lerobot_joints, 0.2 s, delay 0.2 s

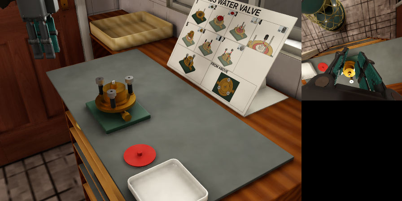R joints 169 -3 34 103 -3 -66 86, 563 95 1117, 0 1 -100, 77 64 0, 30. Torso joints 455. Camera 197 -589 1405, 63 57 -53, 65 -76 -5
{"j1.pos": 169.5, "j2.pos": -3.3, "j3.pos": 34.5, "j4.pos": 103.0, "j5.pos": -3.1, "j6.pos": -66.4, "j7.pos": 85.9, "grip.pos": 26, "t1.pos": 455.0}

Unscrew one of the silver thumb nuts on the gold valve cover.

{"j1.pos": 169.0, "j2.pos": -7.0, "j3.pos": 19.8, "j4.pos": 103.7, "j5.pos": 3.1, "j6.pos": -63.5, "j7.pos": 111.3, "grip.pos": 26, "t1.pos": 455.1}
